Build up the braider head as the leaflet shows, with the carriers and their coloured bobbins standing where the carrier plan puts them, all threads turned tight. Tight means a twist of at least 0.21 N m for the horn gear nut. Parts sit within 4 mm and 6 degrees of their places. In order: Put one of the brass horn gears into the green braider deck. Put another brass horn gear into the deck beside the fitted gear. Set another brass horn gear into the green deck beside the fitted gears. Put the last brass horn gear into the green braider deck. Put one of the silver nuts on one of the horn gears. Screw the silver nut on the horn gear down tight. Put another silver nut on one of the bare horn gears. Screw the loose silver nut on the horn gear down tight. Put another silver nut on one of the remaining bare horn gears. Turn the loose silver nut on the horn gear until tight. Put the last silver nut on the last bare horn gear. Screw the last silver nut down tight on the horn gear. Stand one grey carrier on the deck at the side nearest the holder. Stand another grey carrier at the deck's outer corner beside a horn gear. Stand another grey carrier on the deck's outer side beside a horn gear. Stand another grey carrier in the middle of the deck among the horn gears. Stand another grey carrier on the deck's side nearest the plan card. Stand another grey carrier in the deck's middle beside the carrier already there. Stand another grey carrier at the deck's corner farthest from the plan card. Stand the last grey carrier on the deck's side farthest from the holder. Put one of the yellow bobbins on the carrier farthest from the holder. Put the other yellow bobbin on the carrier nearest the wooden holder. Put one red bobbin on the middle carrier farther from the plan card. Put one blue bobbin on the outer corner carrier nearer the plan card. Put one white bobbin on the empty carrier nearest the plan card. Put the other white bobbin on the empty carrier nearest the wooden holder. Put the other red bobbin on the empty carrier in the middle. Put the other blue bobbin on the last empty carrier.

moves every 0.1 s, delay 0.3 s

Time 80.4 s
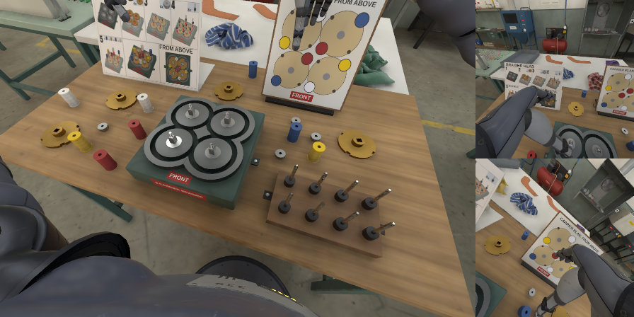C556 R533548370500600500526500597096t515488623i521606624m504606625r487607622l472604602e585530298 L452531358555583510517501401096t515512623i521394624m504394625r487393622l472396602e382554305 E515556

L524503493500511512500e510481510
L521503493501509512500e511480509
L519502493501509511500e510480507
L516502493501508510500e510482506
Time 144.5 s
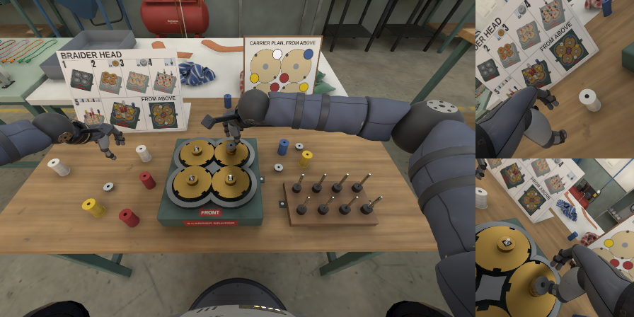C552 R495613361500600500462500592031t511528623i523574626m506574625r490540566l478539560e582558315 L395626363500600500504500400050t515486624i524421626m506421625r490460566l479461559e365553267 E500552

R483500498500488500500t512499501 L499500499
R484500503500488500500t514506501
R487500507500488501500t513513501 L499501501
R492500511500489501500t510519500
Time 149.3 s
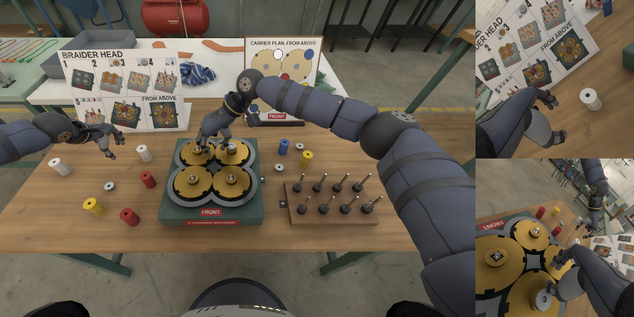C552 R483614354500600500402500479030t516529623i523574626m506574625r490540566l478539560e570565317 L395625363500600500504500400050t515486624i524421626m506421625r490460566l479461559e366553267 E500552

R514500492t501493501
R511500488t503495501
R507500492t504498500
R505501497t505500500
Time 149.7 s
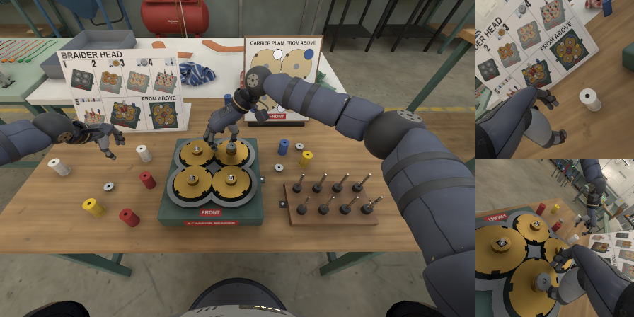C552 R489614357500600501402500479038t511521624i523574626m506574625r490540566l478539560e573564316 L395626363500600500504500400050t515486624i524421626m506421625r490460566l479461559e366553267 E500552

R506500501t503501500
R507500502t501502500
Rt500503500
R502500500
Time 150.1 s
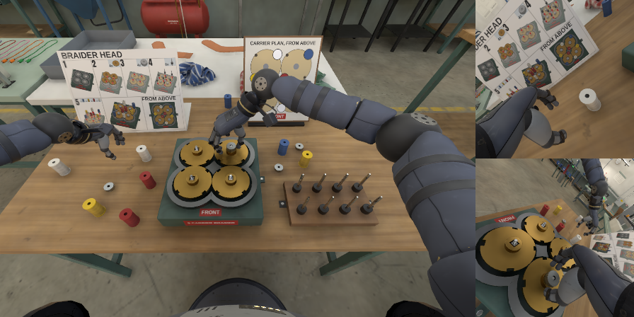C552 R492614354500600501402500479043t514516624i523574626m506574625r490540566l478539560e578565315 L395626363500600500504500400050t515486624i524421626m506421625r490460566l479461559e365553267 E500552

hold
hold
Rt500503500i500495500m500496500
Rt500505500i500493500m500495500
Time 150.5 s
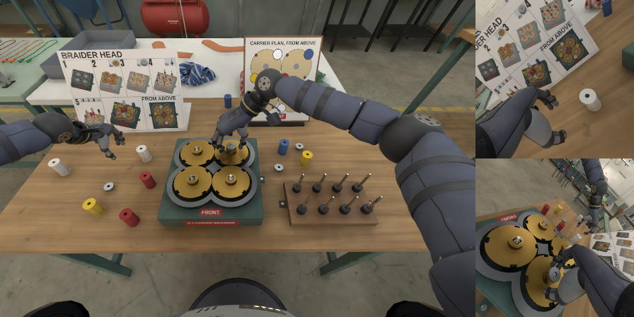C552 R494614355500600500402500479041t515519624i523574626m506574625r490540566l478539560e579565315 L395626363500600500504500400050t515486624i524421626m506421625r490460566l479461559e365553267 E500552

R500499500m500495500
Rt500504500i500493500m500495500
Rt500504500i500498499m500495500
Rt500504500i500499499m500497500
Rt500503499i500495499m500498499
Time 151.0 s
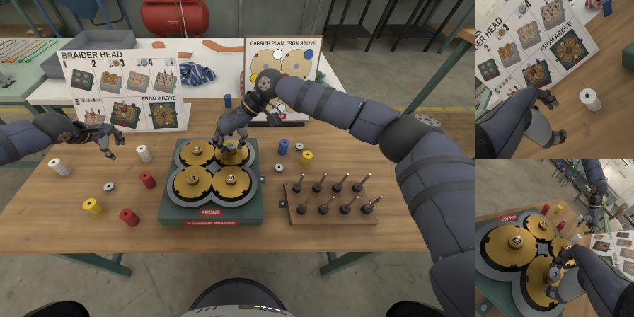C552 R494614354500600500402500479032t515523624i524570626m506570625r490540566l478539560e579565315 L395626363500600500504500400050t515486624i524421626m506421625r490460566l479461559e366553267 E500552

Rt501511497i499490498m500494497r500500498l501501498
Rt501515495i499487497m500491496r500500497
Rt501517496m500491497l501501497
R501501500500502500500t501515496m500493498r500500497l501500497
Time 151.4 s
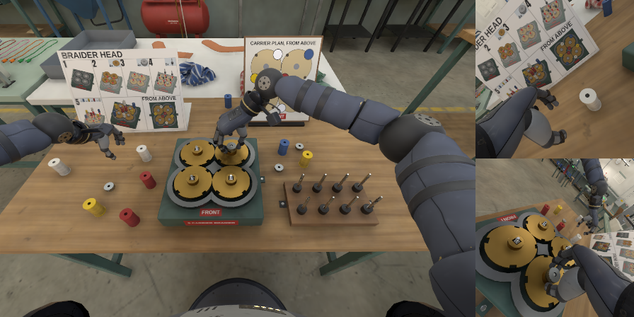C552 R494614355500600500402500479028t515525624i524568626m506568626r490540566l478539560e579565315 L395626363500600500504500400050t515486624i524421626m506421625r490460566l479461559e366553267 E500552

R501501500500516500500t500508498i498492498m500497499r500500497
R501501500500533499500t500504499i499495499m500499500l500500498e522490494
R501500500500540500500t502504499r500501498
R501500500500540501500t504505499i499497499r500501500
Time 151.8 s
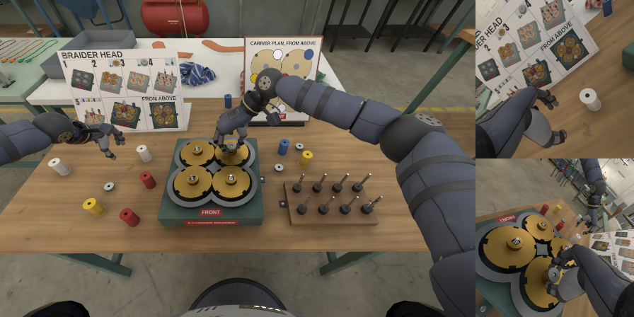C552 R494614355500600500401500483023t515527624i525565625m506565624r490540562l479540556e580565315 L395626363500600500504500400050t515486624i524421626m506421625r490460566l479461559e366553267 E500552

R500500501500539500500t503506499i498496499m500496499l500500501
R500501501500539500500t502507499i498495499m500495498e501496500
R500501500500539500500
R500500500500541500500t501509498m499495499r500500499l500500499
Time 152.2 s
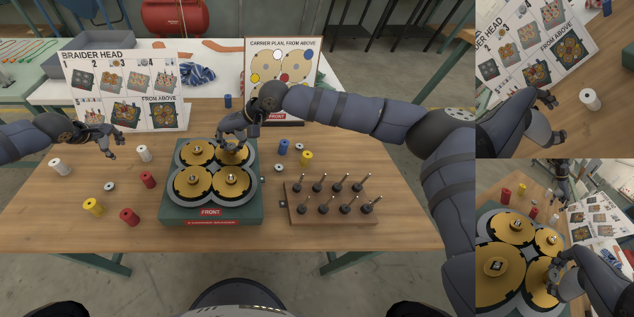C552 R494613354500600500408500539023t515527623i525564625m506567625r490541561l479540555e588560313 L395626363500600500504500400050t515486624i524421626m506421625r490460566l479461559e366553268 E500552

R500501501500545500500t502510498i499494499m499494499
R500501501500549500500t502512497i499493498m499493498r500501498l500501498e470505510
R500501501500551500500t502513497i499493498
R499501501500552499500t503515496i499492498m500492497
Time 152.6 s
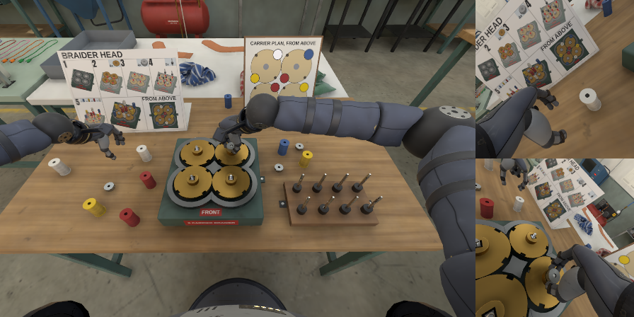C552 R494613354500600500447500585022t515527624i524564625m506566625r490541561l478540555e587559313 L395626363500600500504500400050t515486624i524421626m506421625r490460566l479461559e366553267 E500552

R499501501500552499500t503517496r500500499e452507508
R500501501500551499500t503518495m500492497l501500499e452500506
R500501501499551500500t504519494i498492497m500492497r500500498e454487505
R500501501499551500500t506521494m500491497e453475504
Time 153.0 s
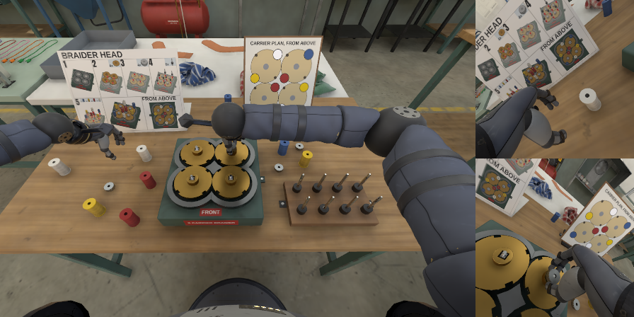C552 R494613355500600500522500598021t514527624i524562625m506565625r490542559l478541554e572563317 L395626363500600500504500400050t515486624i524421626m506421625r490460566l479461559e366553267 E500552

R501501501500551499500t509522493m499489496r499501498l500501499e457485500 Le501498499
R502501500500551500500t511523493i498492498m499488496l500501499e460492497
R502501500499551501500e462486496
R501500500500545500500e469485494
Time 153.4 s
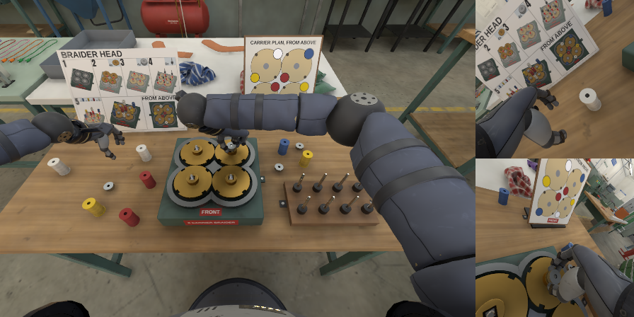C552 R494613355500600501583500555020t509527624i524560625m507566625r490542558l479541553e552557320 L395625363500600500504500400050t515486624i524421626m506421625r490460566l479461559e366553267 E500552

R500500500500526500500t514523493i498492497r500501499l500500499
R500501499
Rt517523493
hold
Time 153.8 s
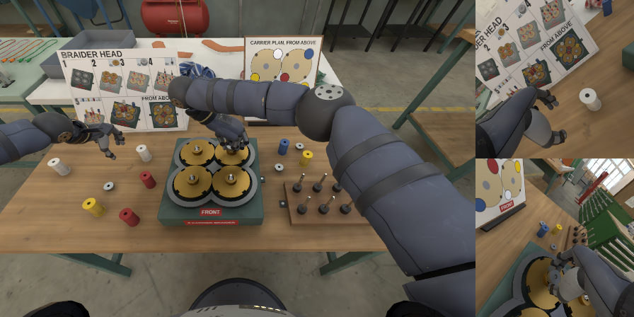C552 R495613355501600500600499490020t508528623i524560625m506566625r489543557l478542552e536552318 L395625363500600500504500400050t515486624i524421626m506421625r490460566l479461559e366553267 E500552

R500501499500501501500t512516496i498495498m500491497
Rt502504500i499499500m500498500
Rt499499500i500501500m500501500
Rt500498500i500502500m500503500
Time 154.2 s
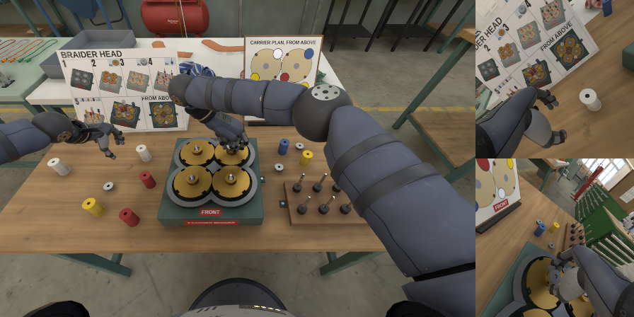C552 R494613355501600500599499488020t509528624i524560625m506566625r490543556l478542551e535552317 L395625363500600500504500400050t515486624i524421626m506421625r490460566l479461559e366553267 E500552

Rt501497500i500503500m500504500
Rt502495500i500506500m500506500r500499501l500500501
Rt504487500i499518499m500513500r500498503l500499504
Rt505490500m500510500r501497505l500499503
Rt505493500i499511500m500506500r500498506l501498505
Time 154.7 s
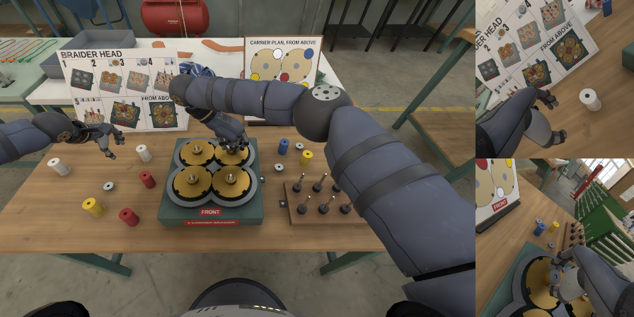C552 R494613355500600500599500487027t508524624i525564626m506569625r490543556l478542551e535552317 L395625363500600500504500400050t515486624i524421626m506421625r490460566l479461559e366553267 E500552

Ri500502500r500500504l501500503
Rr500500502l500500503
Ri500499500r500500502l500500502
R500499500t501501500r500500502
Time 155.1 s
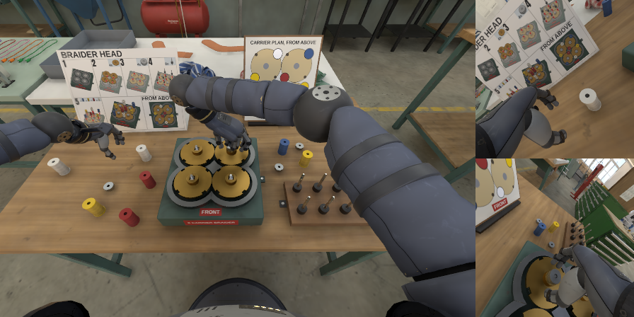C552 R494613355500600500599500487051t513514624i524580625m506580625r490540562l478540556e535552317 L395625363500600500504500400050t515486624i524421626m506421625r490460566l479461559e366553267 E500552

R500497500r500500502
R501492500500499500500r500500502l501500501e501490501
R504484499500498500500e506481501
R510477498500496500500e513477503
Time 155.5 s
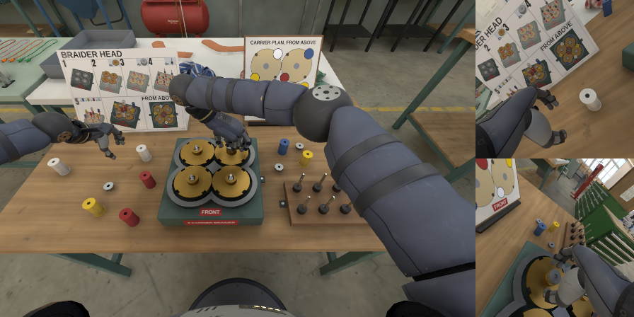C552 R494613355500600500599500487050t514514624i524579625m506580625r490540564l478540558e535552317 L395625363500600500504500400050t515486624i524421626m506421625r490460566l479461559e366553267 E500552

R521476498500493500500l500499501
R532479498500491500500e539478504
R542487497500490500500e544470501
R548496496499489500500e546468497
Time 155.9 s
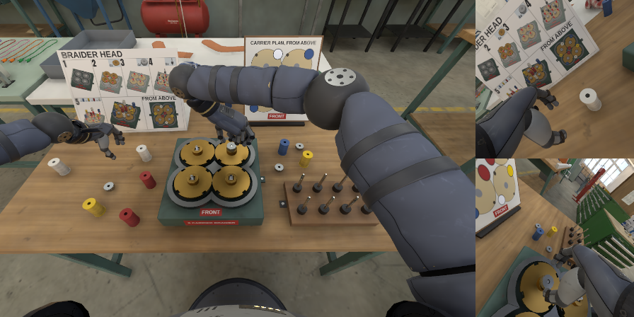C552 R499604355500600500600500494050t515514624i524579625m506579625r490540566l479540559e542543319 L395626363500600500504500400050t515486624i524421626m506421625r490460566l479461559e366553267 E500552

R549504495499489500500e547479495
R544512495499489500500e543493495
R535524497499489500500e535505496
R527536498500489500500e525513498
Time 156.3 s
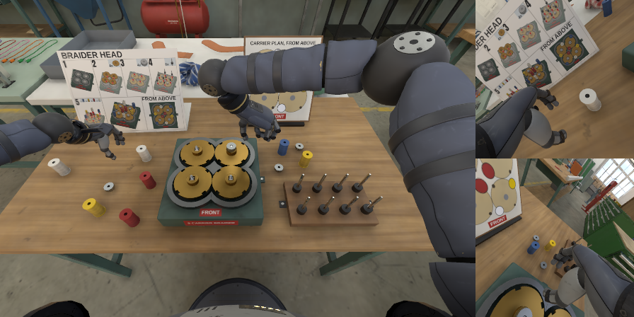C552 R516602353500600501600500508050t515514624i524579625m506580625r490540566l478539560e557533318 L395626363500600500504500400050t515486624i524421626m506421625r490460566l479461559e366553267 E500552

R519545499500489499500e516519500
R514547499500489499500e513527501
R510541499500491500500
R508532499500494500500
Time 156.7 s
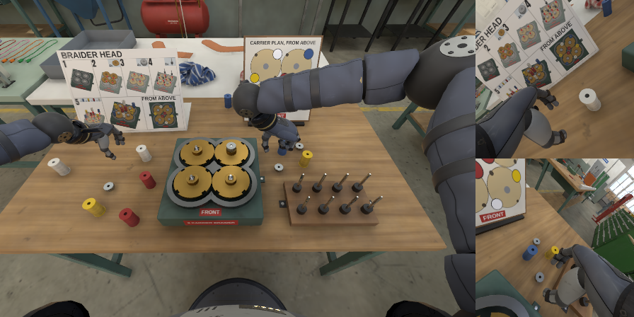C552 R530614352500600500597500525050t515514624i524579625m506580625r490540566l478539560e573534317 L395625363500600500504500400050t515486624i524421626m506421625r490460566l479461559e365553267 E500552

R505520499500496500500
R502511499
hold
R500501500
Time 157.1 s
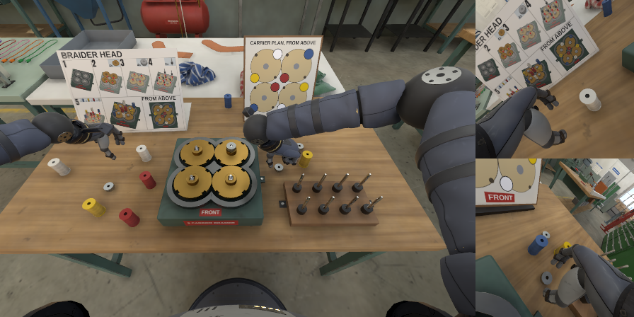C552 R535631351500600499593500537050t515514624i524579625m506579625r490540566l478539560e576544317 L395625363500600500504500400050t515486624i524421626m506421625r490460566l479461559e365553267 E500552

hold
hold
R500502500501500500500t500505500i500495500m500495500
R499505499
R499509499i500495500m500495500
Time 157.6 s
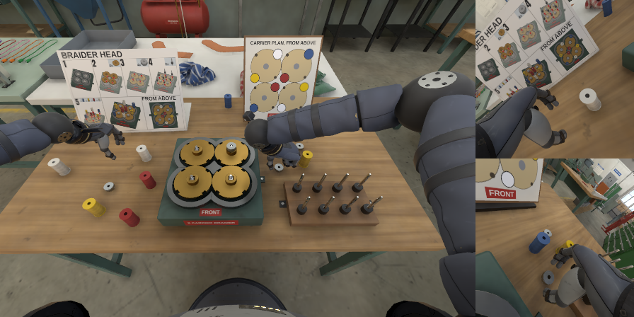C552 R535632351500600500593500538050t515514624i524579625m506579625r490540566l478539560e577546317 L395625363500600500504500400050t515486624i524421626m506421625r490460566l479461559e366553267 E500552

R500511500t500503500i500496500m500495500
R500510500t500503500i500496500m500495500
R500508500i500496500m500495500
Rt500503500i500496500m500495500
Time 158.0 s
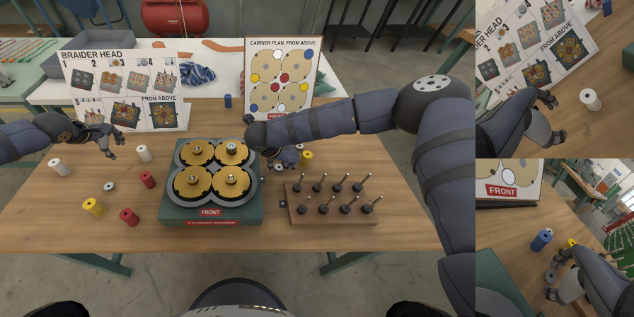C552 R535635351500600500593500538040t515519624i524574625m506574625r490540566l478539560e576548317 L395625363500600500504500400050t515486624i524421626m506421625r490460566l479461559e366553267 E500552

Rt500503500i500496500m500495500
Ri500496500m500495500
Rt500504500i500496500m500495500
Ri500496500m500495500
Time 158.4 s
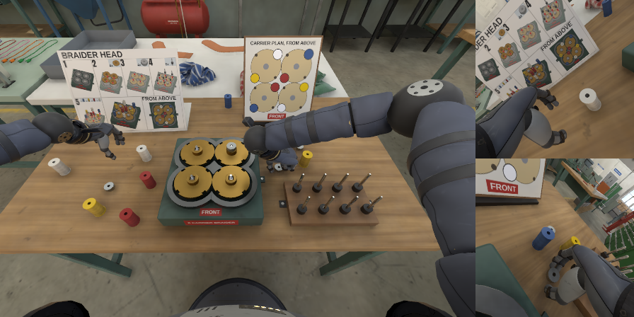C552 R535637351500600501593500538032t515521624i524569625m506568625r490540566l478539560e576550318 L395625363500600500504500400050t515486624i524421626m506421625r490460566l479461559e366553268 E500552

Rt500505500i500496500m500495500
Ri500496500m500495500
Rt500505500i500495500m500498500
Rt500501500i500495500m500501500
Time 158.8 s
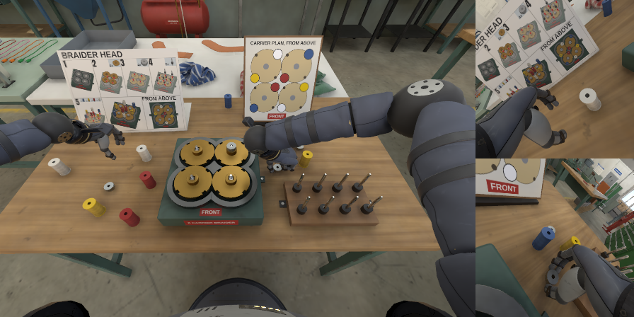C552 R535637351500600501593500538026t515522624i524564625m506563625r490540566l478539560e576550318 L395625363500600500504500400050t515486624i524421626m506421625r490460566l479461559e366553268 E500552

Rt501511498i499497499m500496498r500500499l500500499
Rt502521495i498493497m499491496r500500497l501500497
Rt503530490i498489495m499487494
R501499499i498488495r500500497
R500494499500499500500i498487495m500488495r500500497l501501497e499492500
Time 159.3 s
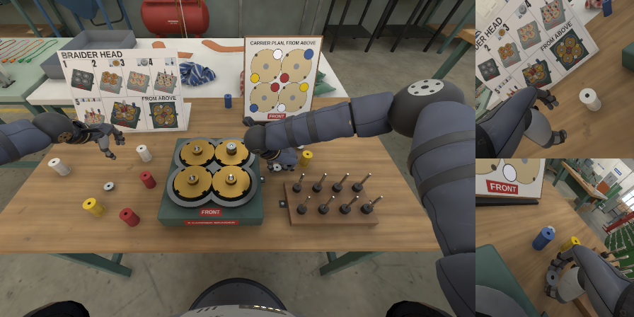C552 R535637351500600501593500538024t515522625i524561626m506561625r490540566l478539560e576550318 L395625363500600500504500400050t515486624i524421626m506421625r490460566l479461559e366553268 E500552

R495483497500497500500t503527492i498486495
R490472493500495500500t502519495i498489497m500491497r500500497
R485464490500492500500i498490497r500500497l500500498
R481460488500490500500t502522494i498488496m499489495l500500498
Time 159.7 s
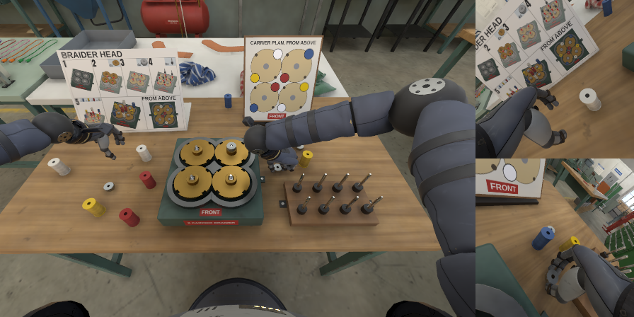C552 R534636351500600500592500538020t515526624i524562625m506560625r490540562l479539556e576548317 L395625363500600500504500400050t515486624i524421626m506421625r490460566l479461559e365553267 E500552

R480459488500490499500t502524492i498487495m499488494r500501497l500500498e495473498
R479460487500489499500t503527491i498486495m499487494l500501498e494472497
R477463486500489500500e492477497
R474469484499489500500r499501499e489481498
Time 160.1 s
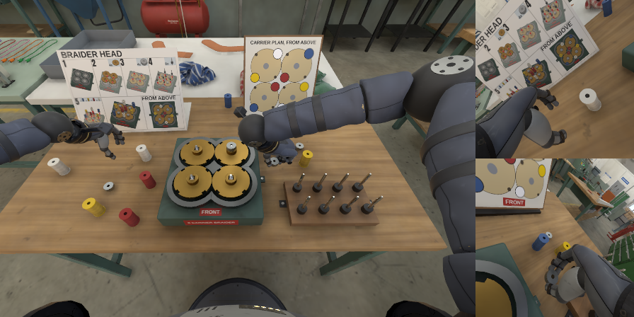C552 R528622347500600501587500548021t515525624i524562625m506560625r490540559l479540553e576539317 L395625363500600500504500400050t515486624i524421626m506421625r490460566l479461559e366553267 E500552

R469480482499489500500l500501499
R466490479500489500500
R463500477500490500500r500502499
R462506477500490500500
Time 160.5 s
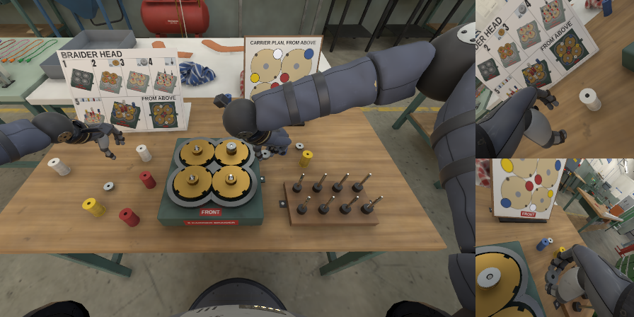C552 R518606341500600501578499562020t515525624i524561625m505560625r490541557l479541551e572529316 L395625363500600500504500400050t515486624i524421626m506421625r490460566l479461559e366553267 E500552

R467509480500491500500e470504503
R475508485500493501500e476503501
R485506491500496501500
R493504496
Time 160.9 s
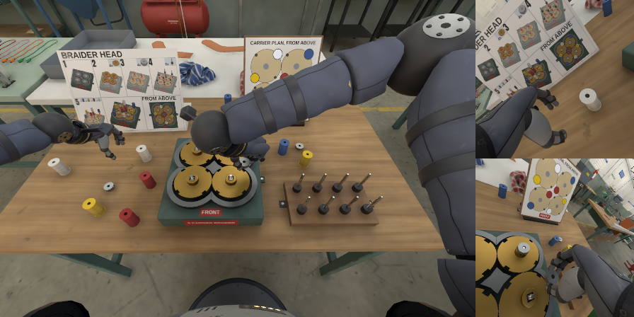C552 R500605330501600501566499575020t515526624i524561625m505560625r490543556l478542551e556529317 L395626363500600500504500400050t515486624i524421626m506421625r490460566l479461559e366553267 E500552

R498502498499499500500
hold
R500500500500500500500
hold
